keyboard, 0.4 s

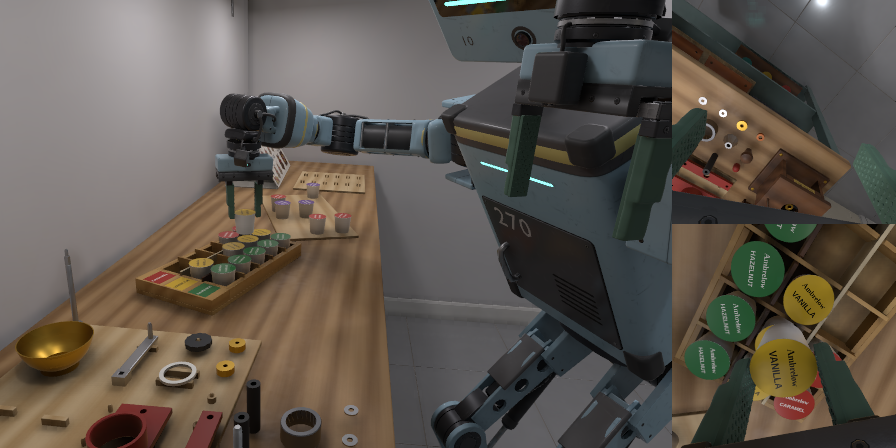R -180 300 962, 0 100 1, -94 0 -35, 44. L 195 93 374, 0 100 0, 33 0 -94, 110. Base. Camera 421, 2 31 95, 100 -5 0

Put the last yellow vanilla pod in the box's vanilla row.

R> a31 f1 s65 k1 x3
